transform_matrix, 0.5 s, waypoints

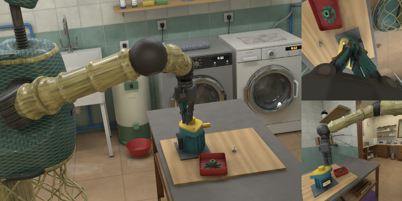R 659 97 193, 0 0 -100, -90 44 0, 3. Camera 630 -1586 934, -7 93 -36, 100 4 -9
matrix: -0.443 -0.897 0.001 0.659 -0.897 0.443 0.000 0.097 -0.001 -0.001 -1.000 0.193; gripper: 0.003

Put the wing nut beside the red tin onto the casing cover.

matrix: -0.444 -0.896 0.002 0.659 -0.896 0.444 0.000 0.096 -0.001 -0.001 -1.000 0.191; gripper: 0.000
